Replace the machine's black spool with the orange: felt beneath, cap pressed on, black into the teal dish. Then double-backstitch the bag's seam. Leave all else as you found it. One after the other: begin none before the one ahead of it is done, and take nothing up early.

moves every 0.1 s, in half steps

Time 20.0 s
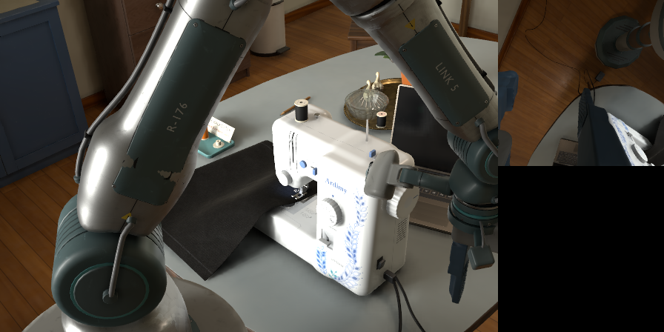C535 R564667401500600500412500547090e503531389

R498498500
B501502499
B503508498
B505516495
B508525493
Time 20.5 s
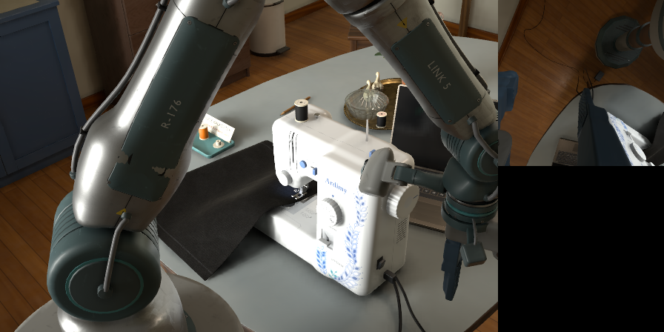C535 R562668403499600500412499548090e500531392

R494496500 B511533490
B513540488
B515546486
B517551485
B520556483
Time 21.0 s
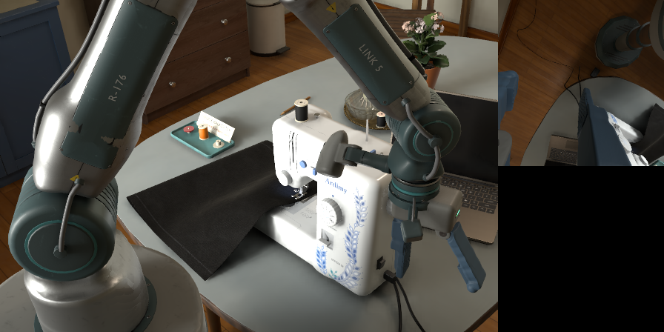C535 R546667416499600500415500553090e485531406

B521561482
B522565480
B522567480
B523568480
B523567480
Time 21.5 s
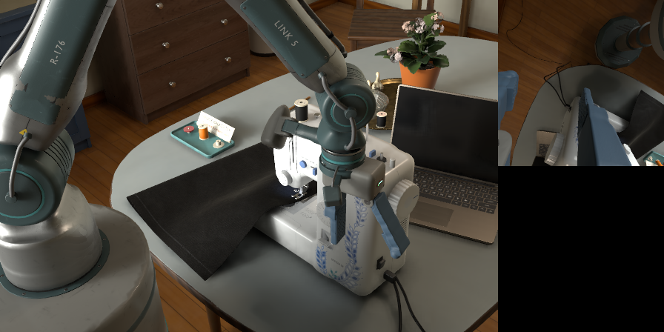C535 R524667437500600500419500559090e464531431

B523566480
B523565480
B522563481
B520559482
B518553484
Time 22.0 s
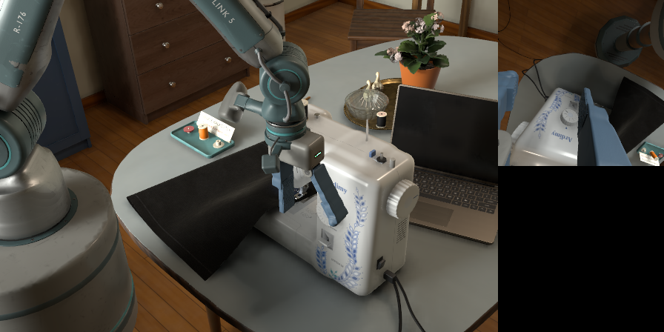C535 R505667458500600500423500564090e444531456

B516547486
B514542488
B511535489
B509527491
B506519494
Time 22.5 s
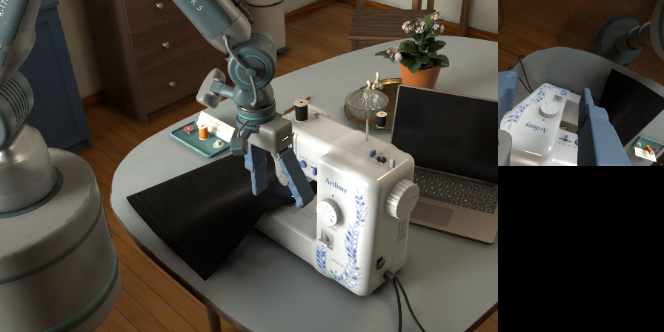C535 R494667470500600500426500567090e433531473

B504511497
hold
hold
hold
hold
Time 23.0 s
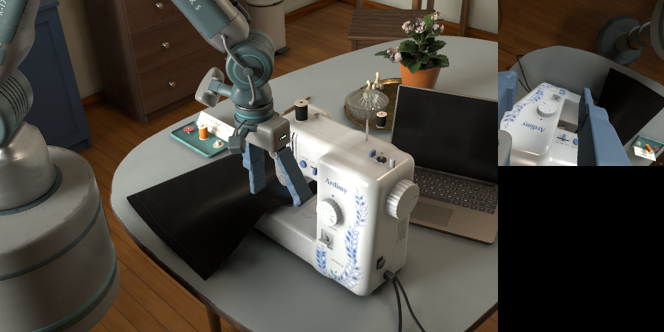C535 R494668471499600500426500568090e431531475

hold
R494500512500504500460
R490504526500508500460
R480510550500514500460
R475514570500520500461
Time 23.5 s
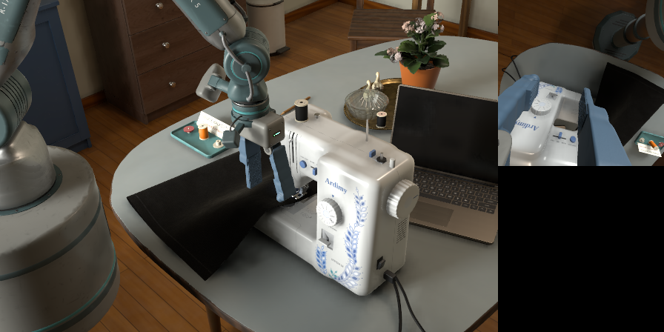C535 R492669479499600500432500573053e431531478

R469518588502524498500
R469522596502526498500
R467522598502528500500
R467522598502528500500
R465522598502528500500
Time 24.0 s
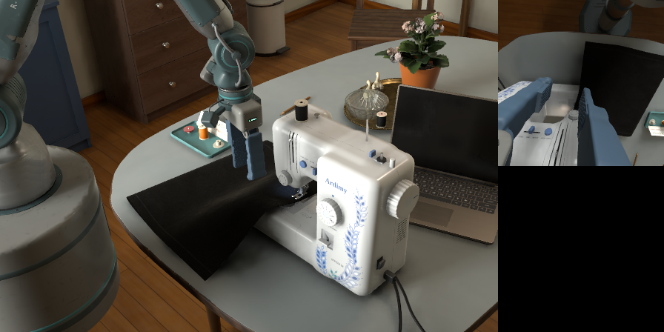C535 R484676505500600499453500588048e432532490

R465522598502528500500
R467522598504528500500
R467522598504528500500
R467522598502528500500
R467522600502528500500
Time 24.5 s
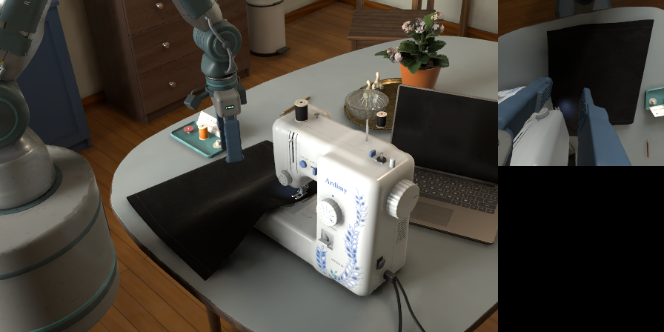C535 R476682531500600500477500597048e432536505

R467522600504528500500
R469522600504528498500
R467522598502528500500
R467522600502528500500
R467522598502528500500
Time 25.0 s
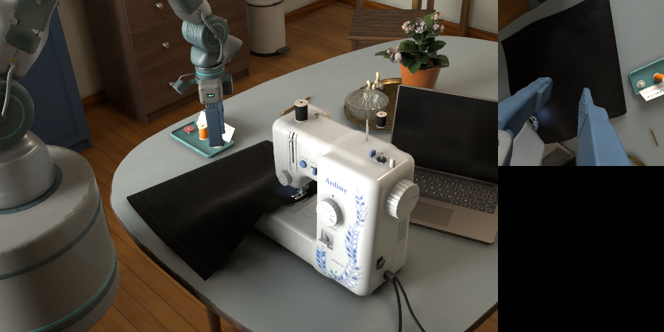C535 R468689558501600500504500600048e431542522

R467522598504528500500
R469522598504528500500
R469522598502528500500
R469522598502528500500
R469520598502528500500
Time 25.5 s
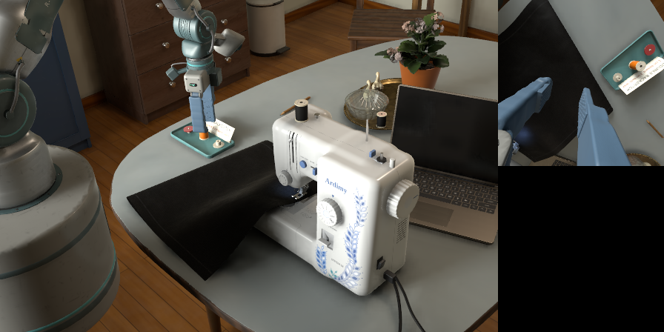C535 R460696585501600501530499595048e427552539

R469520596504526500500
R469522596504526500500
R469522596502528500500
R469522596502528500500
R469522596502528498500
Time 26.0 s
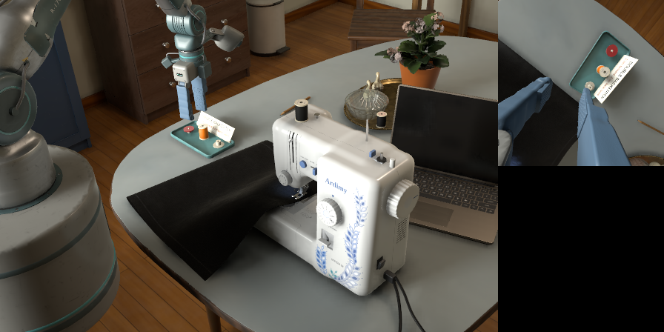C535 R452702612501600501554499584048e422564553

R469522596502528498500
R469522596502528500500
R471524592504528500500
R475536580504524500500
R480548562502520500500
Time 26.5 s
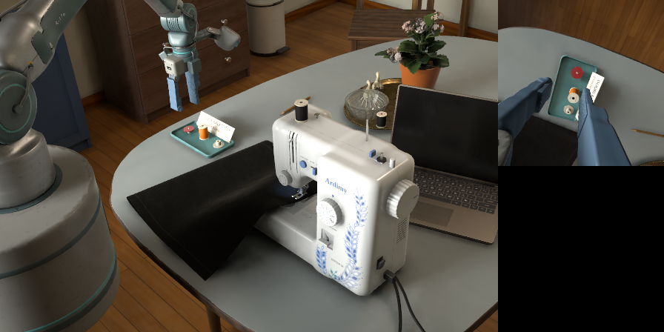C535 R445711636502600501573498569048e416582566

R488554538
R496550516
R500534502
R500518498
R500506498
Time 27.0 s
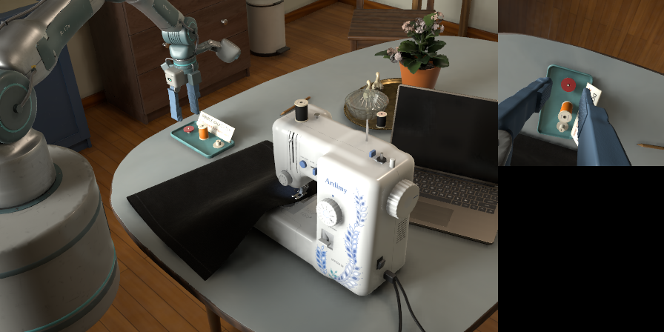C535 R444721640502600501575498566048e416595570

R500504498
hold
hold
hold
R500496496
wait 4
R500496496
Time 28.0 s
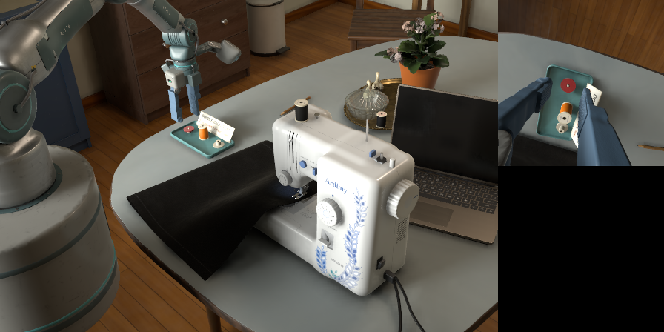C535 R444722640502600501575497567048e416595571

R500494494
hold
hold
hold
R498508494500502500500
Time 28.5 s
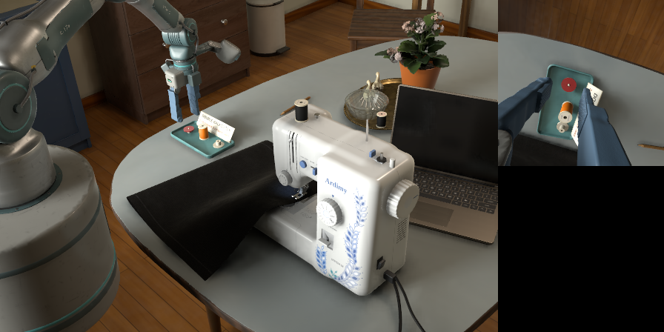C535 R444721640502600501575497567048e416595570

R496520492500502500491
R494534488
R494542488
R496538490
R498526494
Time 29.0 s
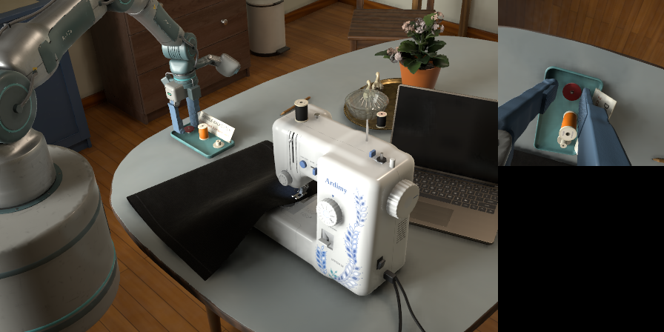C535 R443731638502600501575498566039e416600572

R498514496
R498510494
R498504496
hold
R500498498502500500487
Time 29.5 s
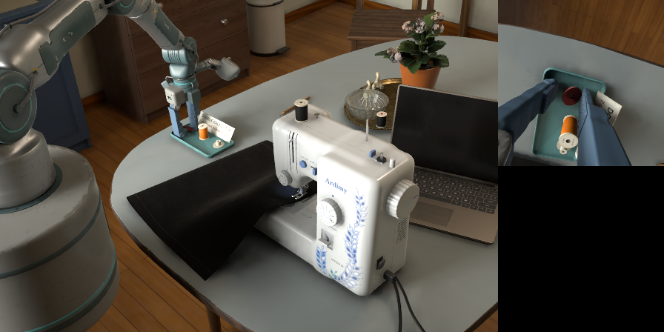C535 R442734637502600501575497566039e416602572

hold
hold
hold
hold
hold
R502498500500500500512
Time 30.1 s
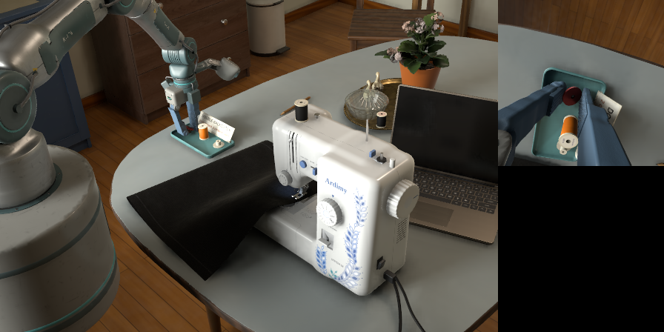C535 R442734637502600502575497566026e416602572

R504498502
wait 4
R500500498
hold
hold
hold
R500500496
R498500496500500500489
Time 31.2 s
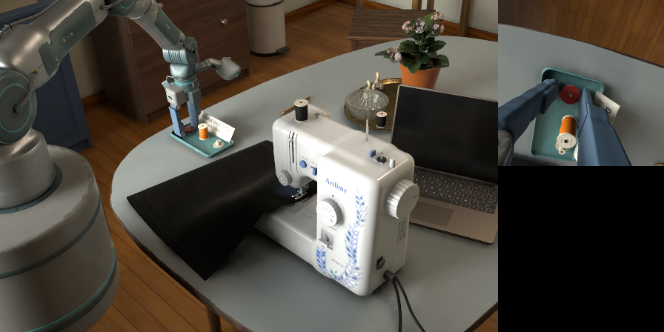C535 R443734638502600502575497566038e416603572

hold
R498502496
hold
hold
R498502494500500500496
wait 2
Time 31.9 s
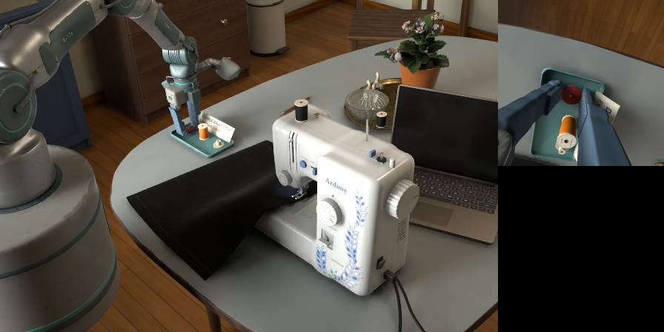C535 R443734638503600502575497566031e416603572

R498490496
R498474496
R500444498
R502420494
R508404486
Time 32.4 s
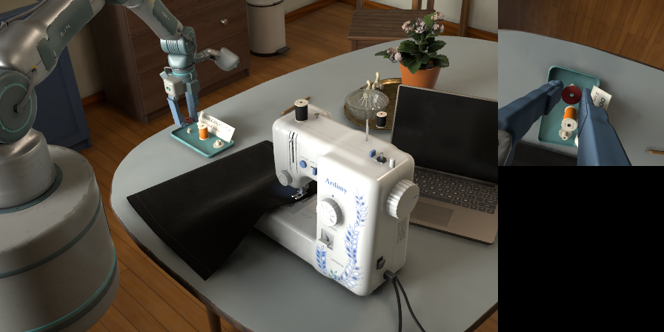C535 R443724638503600502575497566031e416594570

R518404474
R536416454
R552432436
R559442426
R561446424
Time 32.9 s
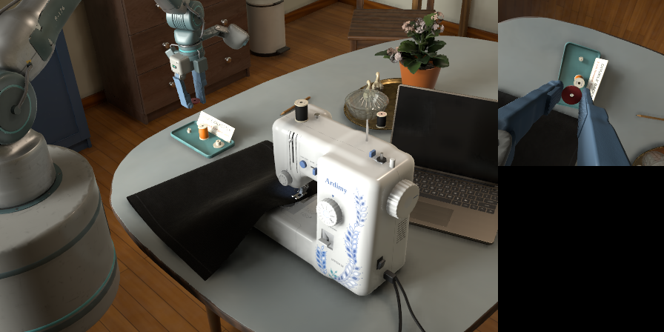C535 R451705627502600502575497566031e420573560

R561446422
R563446422
R563446422
R561448422
R561448422
